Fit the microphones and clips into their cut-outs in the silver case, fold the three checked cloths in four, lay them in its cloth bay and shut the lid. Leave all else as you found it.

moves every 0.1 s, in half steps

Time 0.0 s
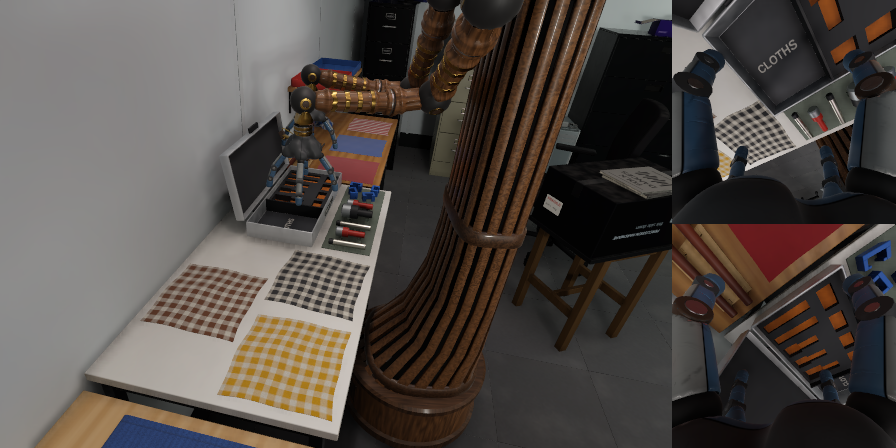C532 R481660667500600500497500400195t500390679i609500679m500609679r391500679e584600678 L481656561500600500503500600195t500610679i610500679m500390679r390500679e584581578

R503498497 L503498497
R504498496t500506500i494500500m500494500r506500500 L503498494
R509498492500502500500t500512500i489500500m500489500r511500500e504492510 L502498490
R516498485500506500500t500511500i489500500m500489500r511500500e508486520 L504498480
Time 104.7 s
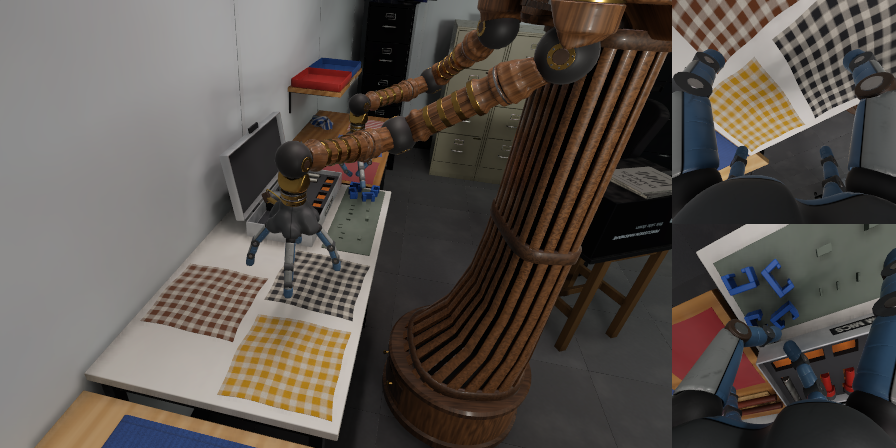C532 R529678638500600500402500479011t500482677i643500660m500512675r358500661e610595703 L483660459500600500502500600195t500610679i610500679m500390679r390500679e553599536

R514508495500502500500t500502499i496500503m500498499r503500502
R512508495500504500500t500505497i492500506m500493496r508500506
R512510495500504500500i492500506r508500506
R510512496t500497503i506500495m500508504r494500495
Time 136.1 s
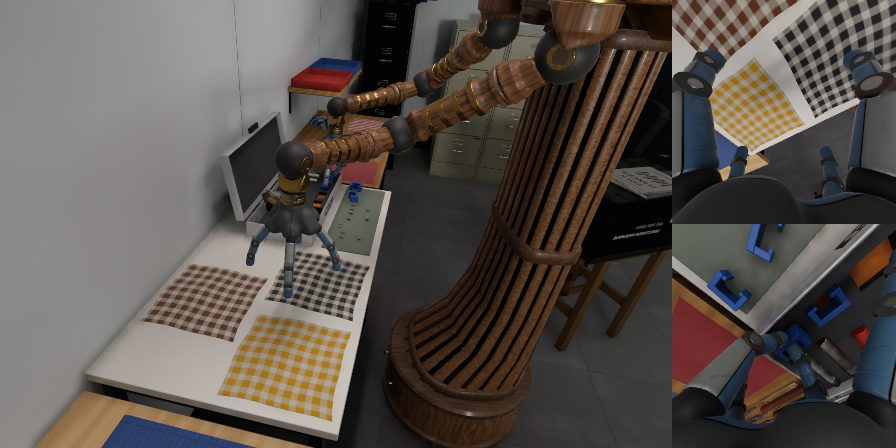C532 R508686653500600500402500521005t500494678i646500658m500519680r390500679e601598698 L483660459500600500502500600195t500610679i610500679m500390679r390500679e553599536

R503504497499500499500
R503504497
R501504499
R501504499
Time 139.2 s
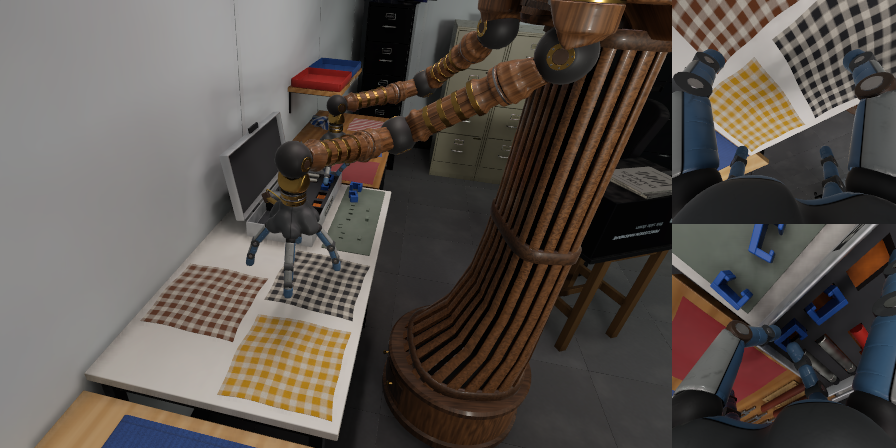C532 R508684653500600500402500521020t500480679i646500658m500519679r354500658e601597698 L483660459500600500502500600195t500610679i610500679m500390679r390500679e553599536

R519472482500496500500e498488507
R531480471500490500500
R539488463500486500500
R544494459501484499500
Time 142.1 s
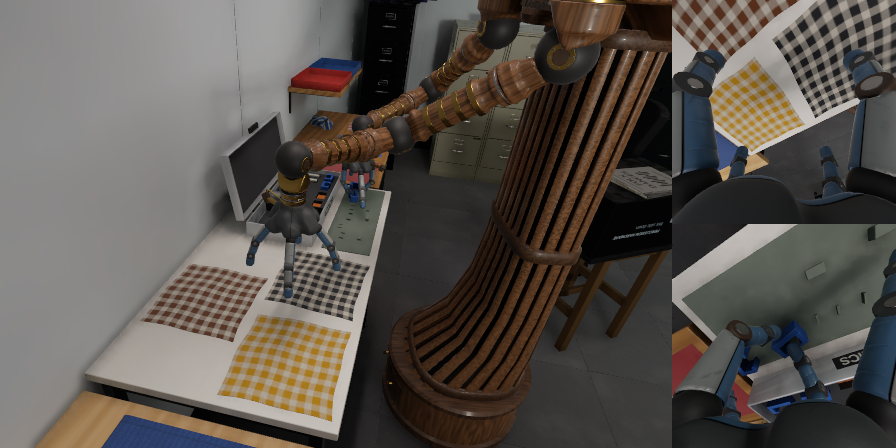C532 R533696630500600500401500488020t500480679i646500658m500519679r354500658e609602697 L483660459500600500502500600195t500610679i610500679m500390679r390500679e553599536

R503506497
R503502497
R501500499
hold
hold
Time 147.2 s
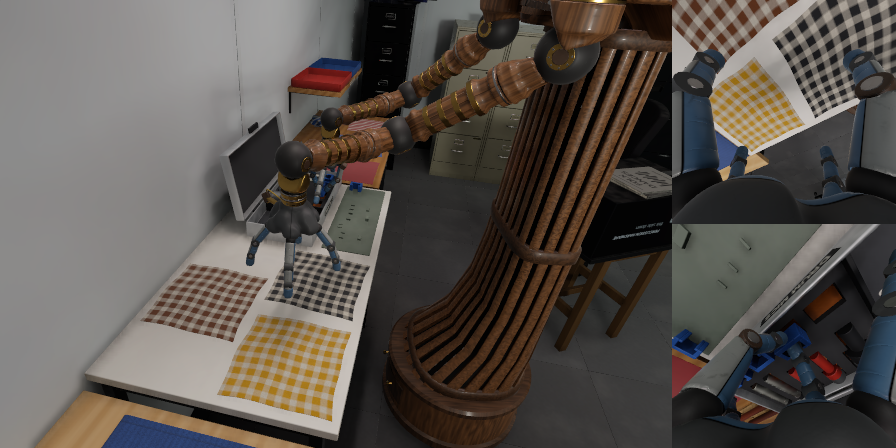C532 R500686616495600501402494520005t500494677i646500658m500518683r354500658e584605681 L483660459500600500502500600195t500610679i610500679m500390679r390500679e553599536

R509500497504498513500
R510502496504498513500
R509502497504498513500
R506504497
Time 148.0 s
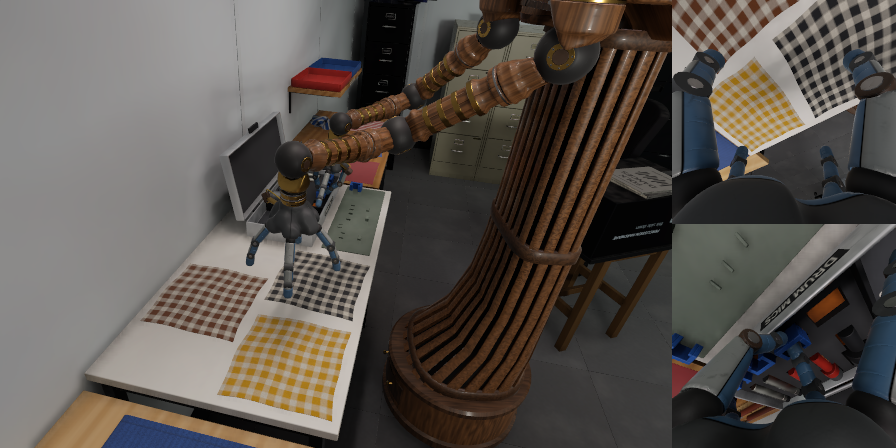C532 R501688616485599504403485518005t500494677i646500658m500518683r354500658e589608683 L483661459500600500502500600195t500610679i610500679m500390679r390500679e553599536

R501502499501500501500
R501502499
hold
hold
hold
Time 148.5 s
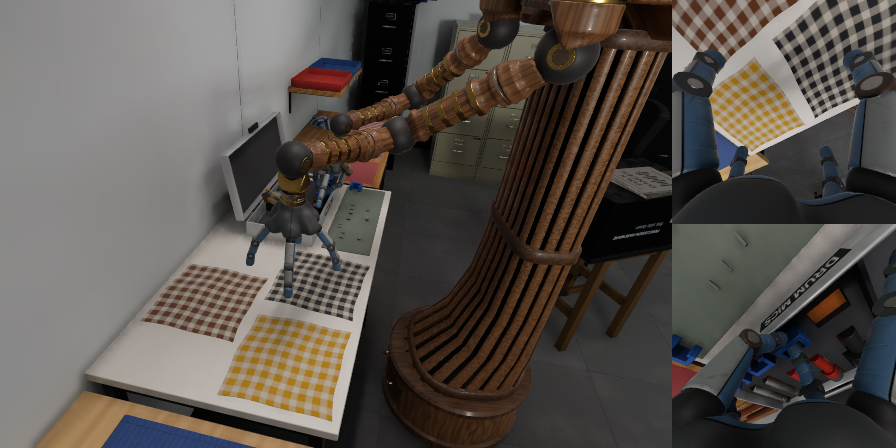C532 R501689616485599504403484518005t500494677i646500658m500518683r354500658e589608682 L483660459500600500502500600195t500610679i610500679m500390679r390500679e553599536

Rt500499501m500495498
Rt500499500m500499500
Rm500501500
R503496497t500499499m500502499
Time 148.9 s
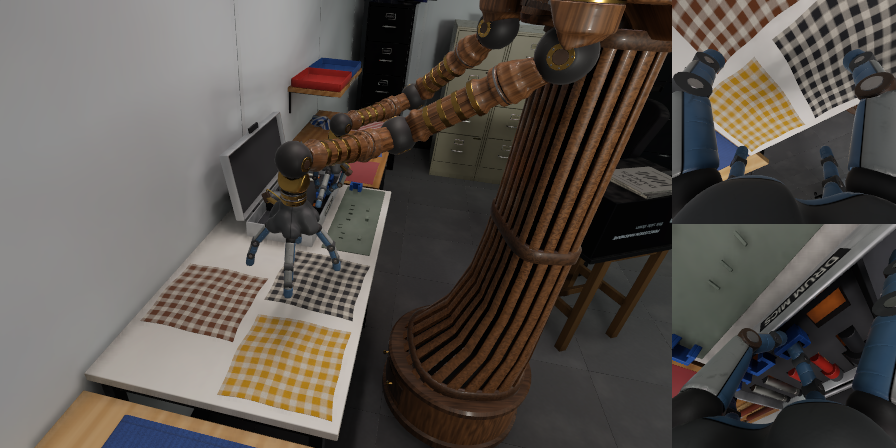C532 R501689616485599504403484518007t500493677i646500658m500520683r354500658e589608682 L483660459500600500502500600195t500610679i610500679m500390679r390500679e553599536

R503494497t500498500m500502499
R503494500t500497500m500503499
R503492500t500489501m500504498
R501490499t500488502m500501498
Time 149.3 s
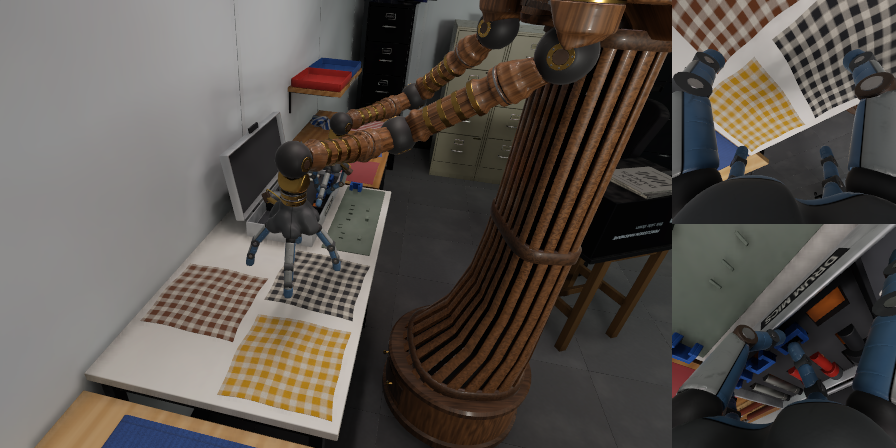C532 R501688616485599504403484518015t500488676i646500658m500522681r354500658e589608683 L483660459500600500502500600195t500610679i610500679m500390679r390500679e553599536

R503488497t500487503m500499498
R503488497t500489504m500497499
R503490497t500490504
R504490496t500491503m500498499e490492501
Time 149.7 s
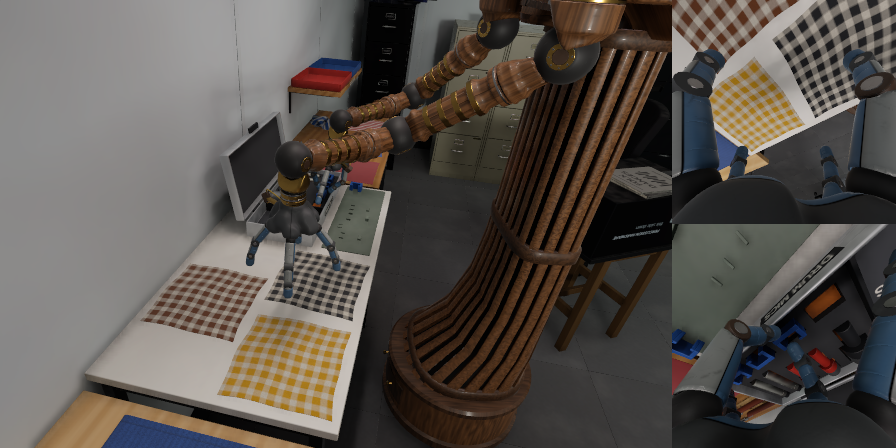C532 R501685616485599504403484518021t500479678i646500658m500520680r354500658e589607683 L483660459500600500502500600195t500610679i610500679m500390679r390500679e553599536

Rt500493503
hold
Rt500497503
Rt500497502
Rt500498502
R501496499
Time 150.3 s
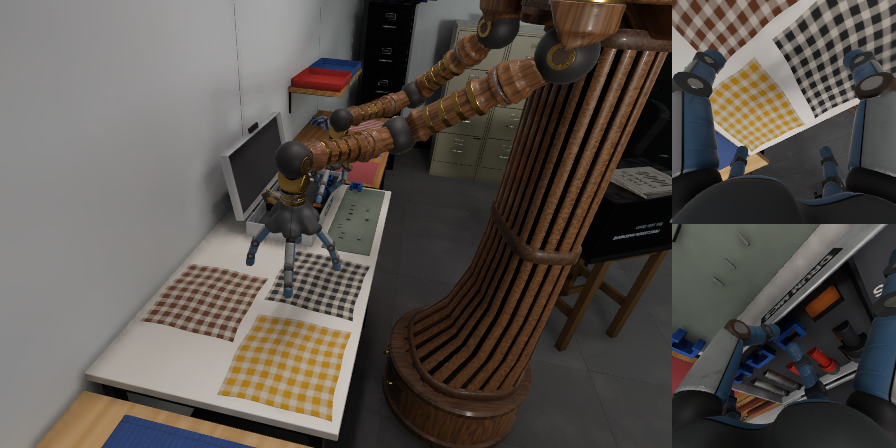C532 R501685616485599504403484518022t500478679i646500658m500519679r354500658e588606684 L483660459500600500502500600195t500610679i610500679m500390679r390500679e553599536

R501488499
R504476499t500499501
R506468500500498500500t500503499
R511462509501490499500t500504498
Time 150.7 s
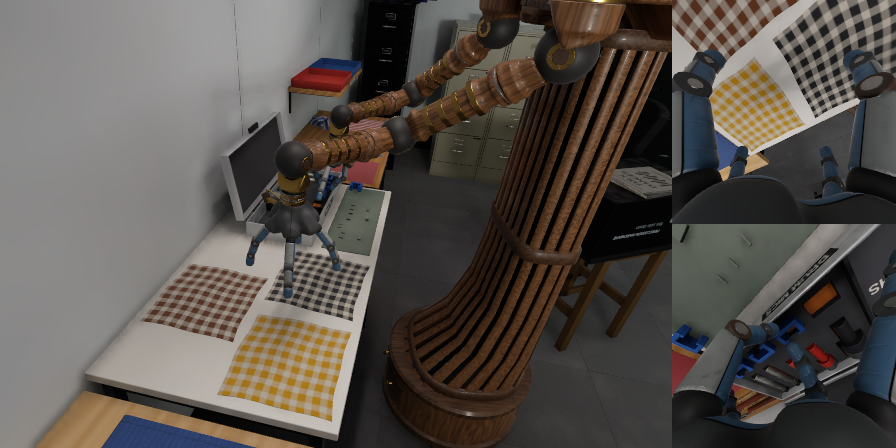C532 R501680616485599504403484517023t500477681i646500658m500519679r354500658e588605685 L483660459500600500502500600195t500610679i610500679m500390679r390500679e553599536

R518462516504480499500t500504498
R526474525506472500500
R530486532507466499500e510462540
R533494535506464497500e511458541
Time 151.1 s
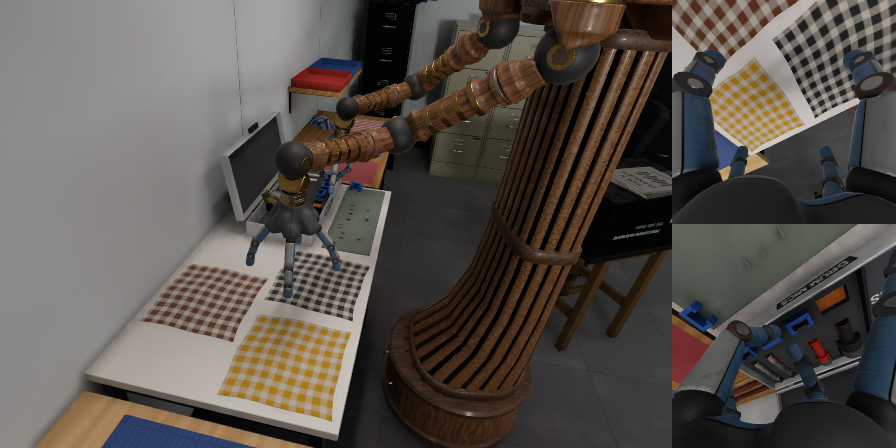C532 R506675622484599505401484496019t500480679i646500658m500519679r354500658e591598693 L483660459500600500502500600195t500610679i610500679m500390679r390500679e553599536

R534496537506464497500
R536498535506464497500
R534498534507466499500
R534498534507466499500
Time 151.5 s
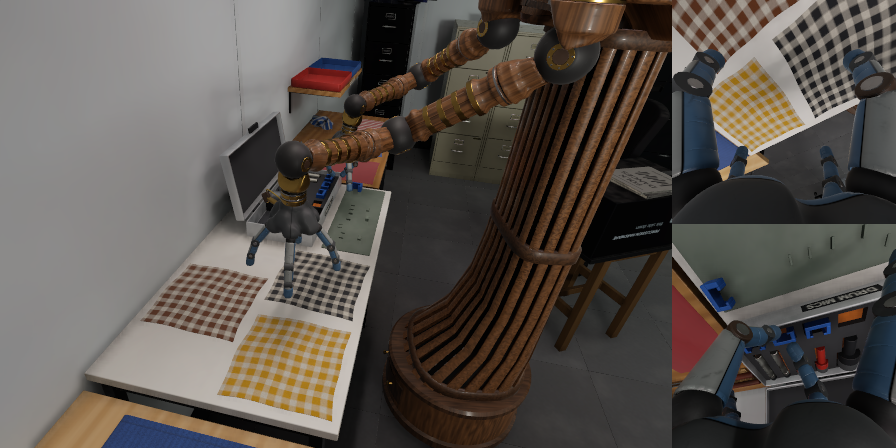C532 R513675630484599505406486469019t500481679i646500658m500519679r354500658e596590701 L483660459500600500502500600195t500610679i610500679m500390679r390500679e553599536

R536498535506464497500
R534498534506464497500
R533498535506466497500
R534498534506466497500e513450529
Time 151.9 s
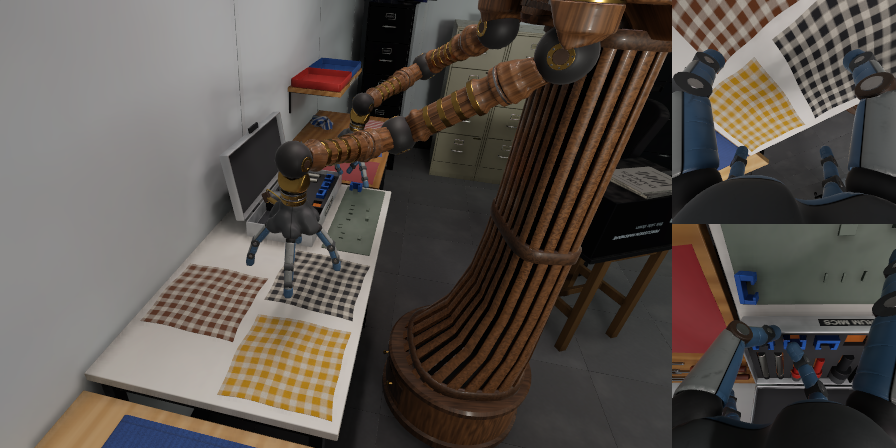C532 R521675638483598505418489443019t500481679i646500658m500519679r354500658e601581709 L483660459500600500502500600195t500610679i610500679m500390679r390500679e553599536

R536498535507464499500
R536498535507464499500
R534498537506466497500
R533498535506466497500
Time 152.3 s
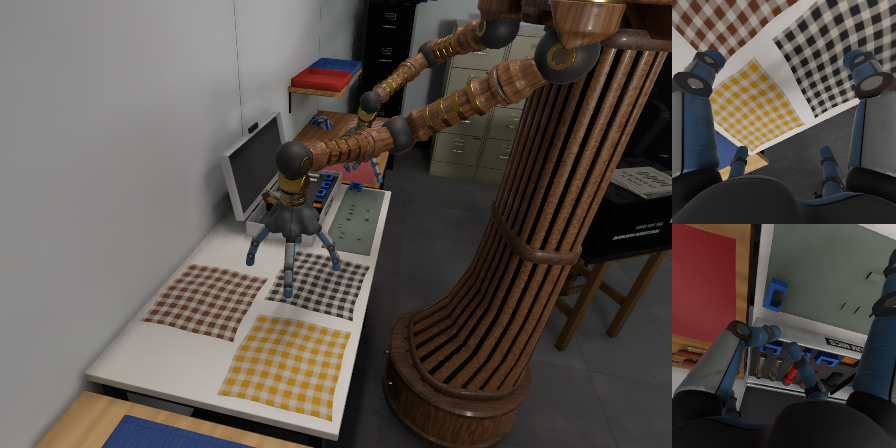C532 R528675647483598506437493423019t500481679i646500658m500519679r354500658e606569715 L483660459500600500502500600195t500610679i610500679m500390679r390500679e553599536

R533504532507464499500
R530516529507464499500
R525528524504466499500
R515538513504470499500
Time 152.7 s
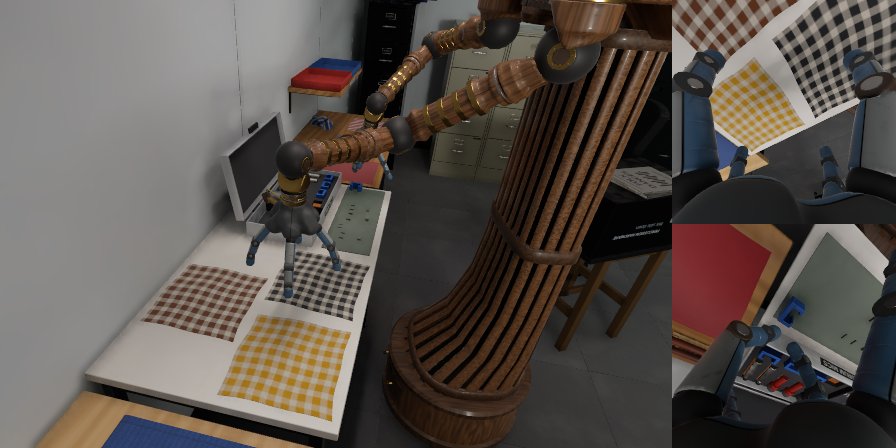C532 R534679653482598505461498408019t500481679i646500658m500519679r354500658e609562718 L483660459500600500502500600195t500610679i610500679m500390679r390500679e553599536

R507542504504476499500
R501538499503488500500
R501532499
R503522497500500500500
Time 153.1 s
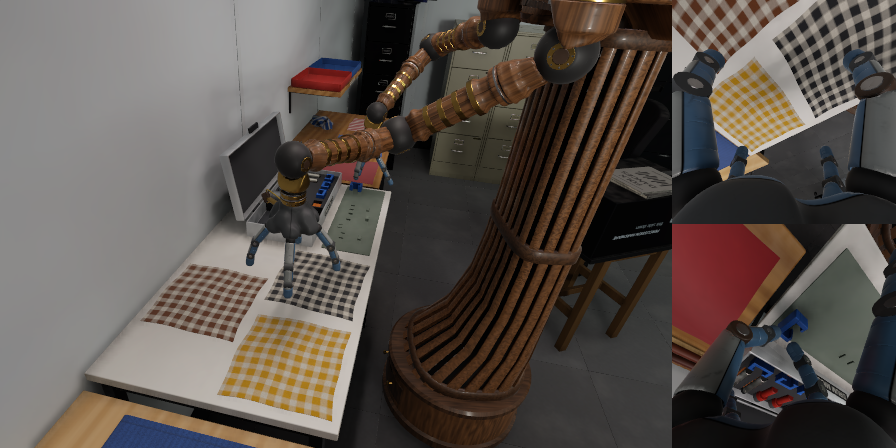C532 R535688654482598505471500404019t500481679i646500658m500519679r354500658e607564717 L483661459500600500502500600195t500610679i610500679m500390679r390500679e553599536

R504514499
hold
hold
hold
R501500499
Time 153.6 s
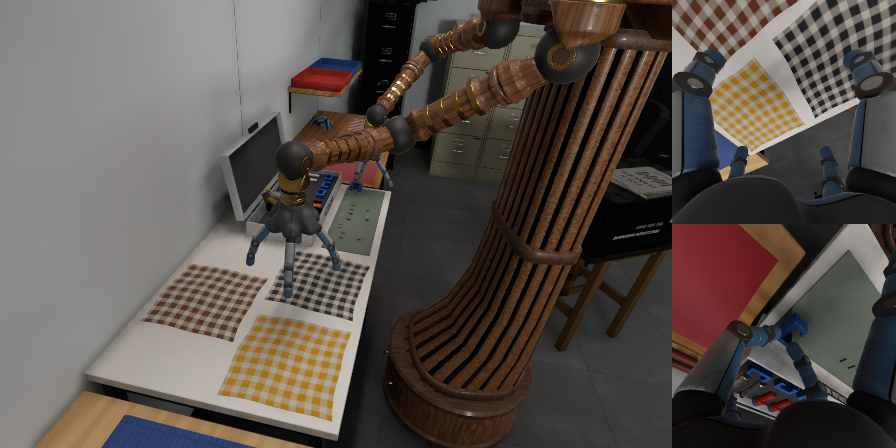C532 R535690654482598505471500404019t500481679i646500658m500519679r354500658e607566716 L483660459500600500502500600195t500610679i610500679m500390679r390500679e553599536

R501504499
R503506497
R503508497
R501512499
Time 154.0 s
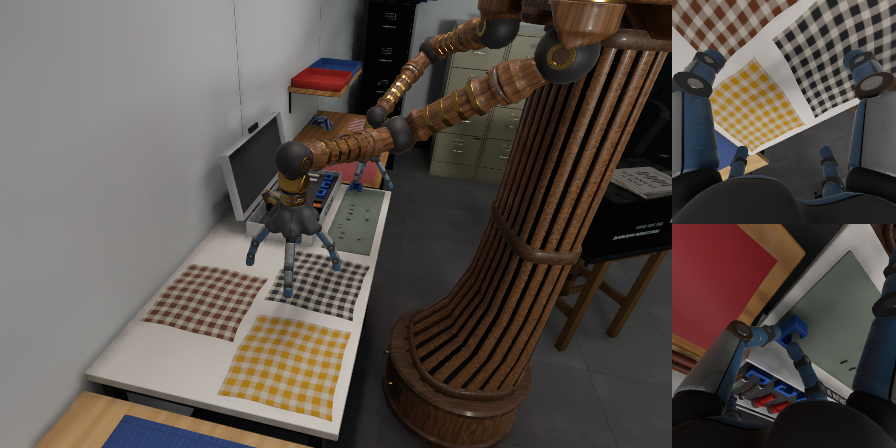C532 R535691654482598505471500404019t500481679i646500658m500519679r354500658e607567716 L483660459500600500502500600195t500610679i610500679m500390679r390500679e553599536

R501514499
R503514497
R503514497
R501512499
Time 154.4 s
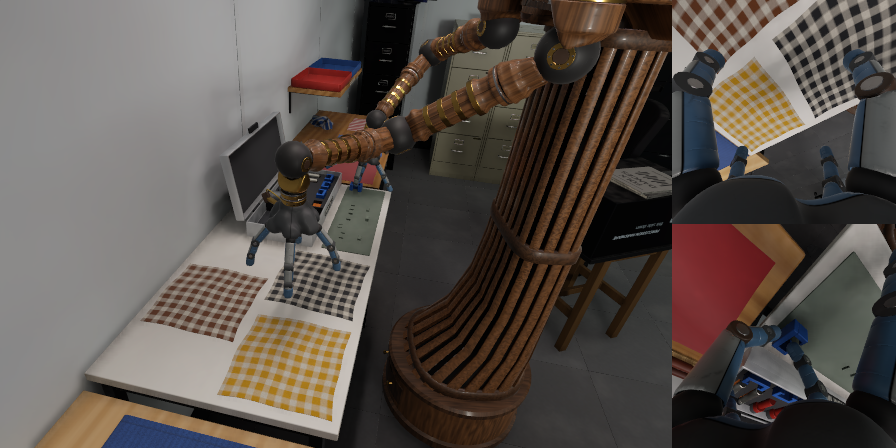C532 R535695654482598505471500404019t500481679i646500658m500519679r354500658e607569715 L483660459500600500502500600195t500610679i610500679m500390679r390500679e553599536

R501508499
R503506497
R503504497
hold
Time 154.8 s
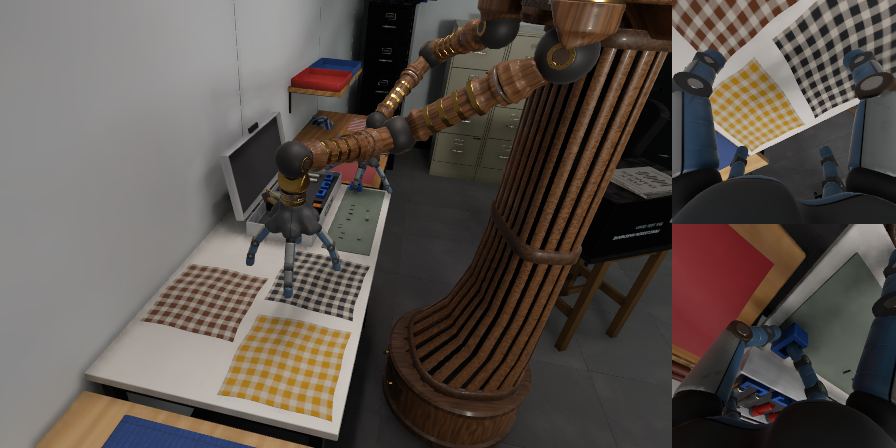C532 R535697654482598505471500404019t500481679i646500658m500519679r354500658e607571715 L483660459500600500502500600195t500610679i610500679m500390679r390500679e553599536

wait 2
Rt500507500m500495500
hold
Rm500494499
Rm500492497
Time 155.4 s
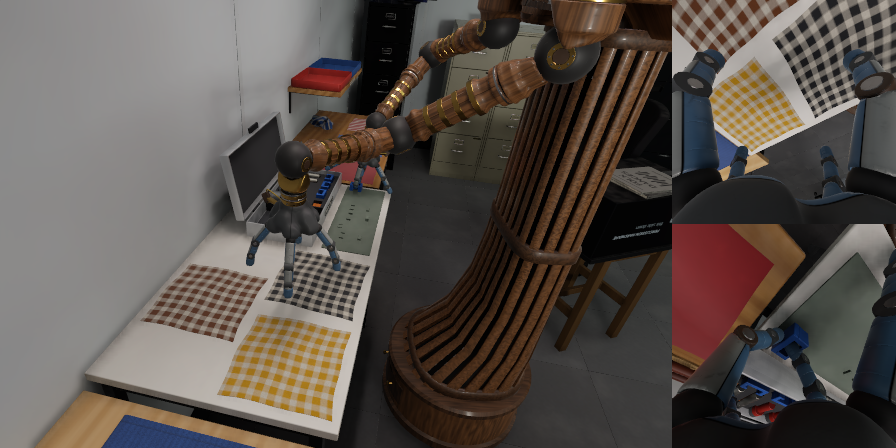C532 R535697654482598505471500404009t500487679i646500658m500515679r354500658e607571715 L483660459500600500502500600195t500610679i610500679m500390679r390500679e553599536

Rt500501500m500492496
Rt500502500m500492496
Rt500504500
Rt500506498
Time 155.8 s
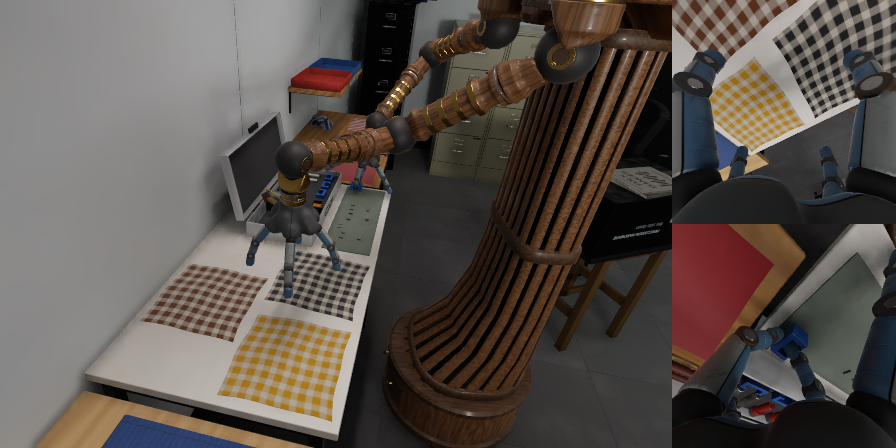C532 R535697654482598505471500404006t500486680i646500658m500512678r354500658e607571715 L483660459500600500502500600195t500610679i610500679m500390679r390500679e553599536

Rt500507496
Rt500508495
Rt500508494
hold
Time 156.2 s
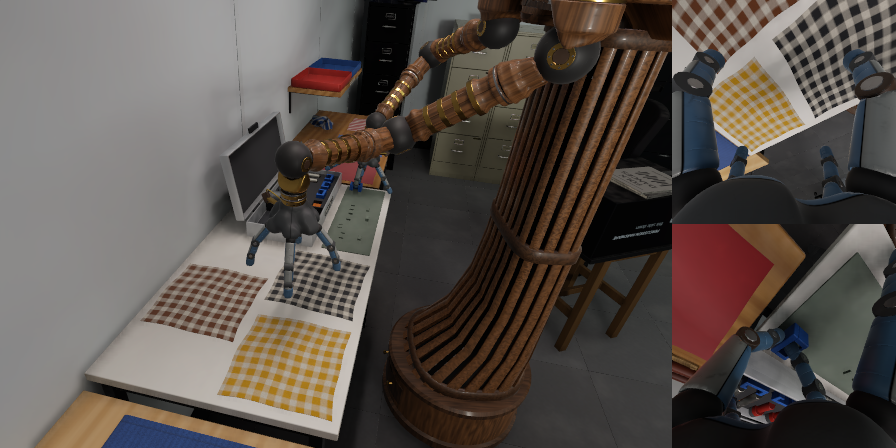C532 R535697654482598505471500404005t500488679i646500658m500513678r354500658e607571715 L483660459500600500502500600195t500610679i610500679m500390679r390500679e553599536

R501496499
R501490499
R501482499
R503470497
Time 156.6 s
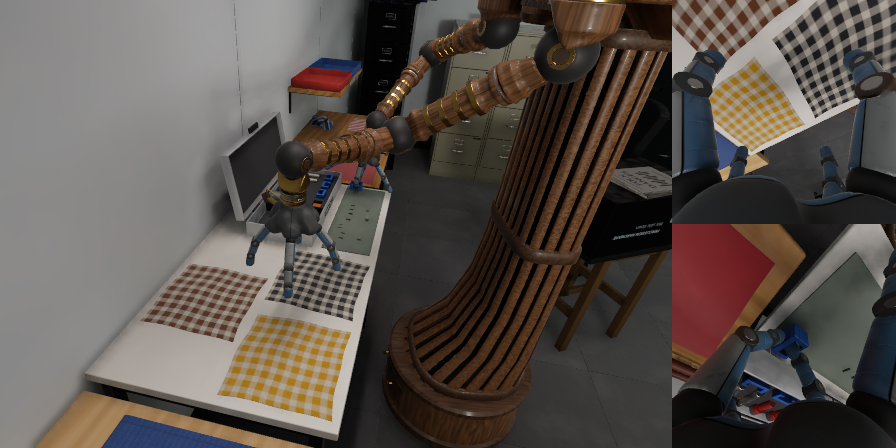C532 R535695654482598505471500404005t500488678i646500658m500513679r354500658e607569715 L483660459500600500502500600195t500610679i610500679m500390679r390500679e553599536

R503458497
R501446499
R501438499501502501500
R499436493500514500500
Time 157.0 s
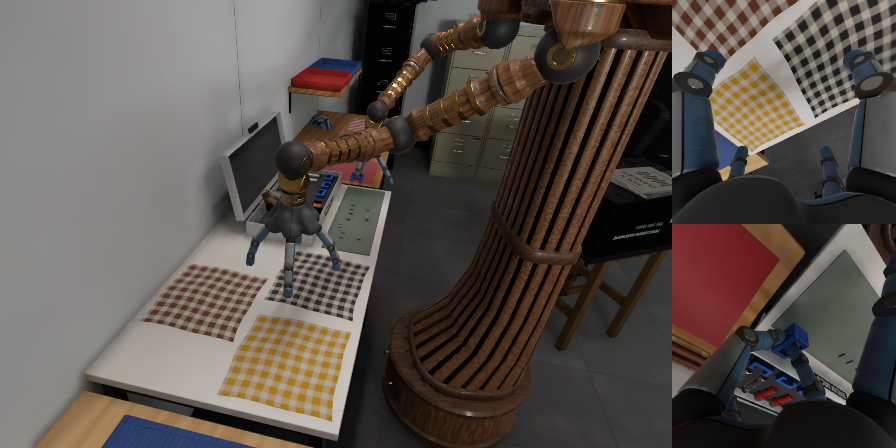C532 R535684654481598506471500404005t500488678i646500658m500513679r354500658e608563718 L483660459500600500502500600195t500610679i610500679m500390679r390500679e553599536

R495440486500526500500e490488501
R483452473500532500500
R473468457500536500500
R468484448501536499500
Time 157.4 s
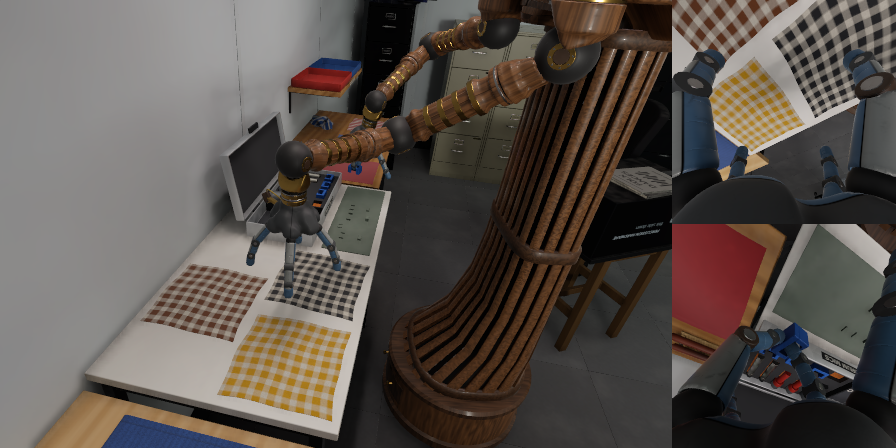C532 R531674649483598509449499414005t500488678i646500658m500513679r354500658e605564716 L483660459500600500502500600195t500610679i610500679m500390679r390500679e553599536

R465494445501536499500
R465498445500536500500
R467498446501536501500
R467498444501536501500
